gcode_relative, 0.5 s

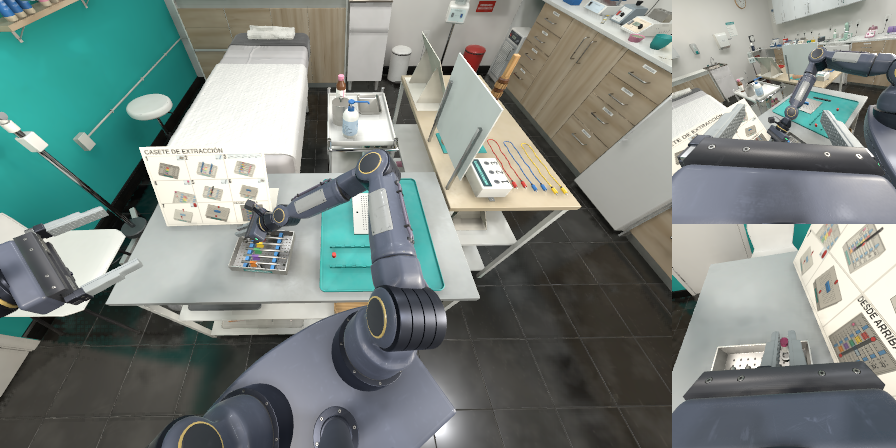R 606 10 73, 50 68 -53, 80 -59 0, 11. L 413 175 436, 25 -96 -16, -94 -20 -27, 110. Base. Head -32 55. Camera 35 -37 786, 49 -30 -82, -52 -85 0

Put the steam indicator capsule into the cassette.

T1 G91 G1 X-0.3 Y-0.6 Z-3.3 A0.0 B0.0 C0.0 S0.0
